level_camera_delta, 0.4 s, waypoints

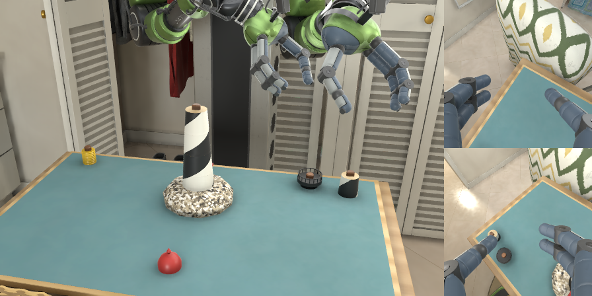R 129 250 807, 43 71 -56, -80 0 -60, 55, tips 0 -36 145, 12 36 146, -12 36 146. L 218 225 631, 19 71 -68, -96 0 -27, 72, tips 0 45 145, 12 -44 147, -12 -44 147. Base. Camera 499, 0 43 90, 100 0 0

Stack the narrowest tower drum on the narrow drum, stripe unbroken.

R594655532500493500501t500500500i500500500m500500499 L500500500500500500501t500500500i500499500m500500500 B500500500
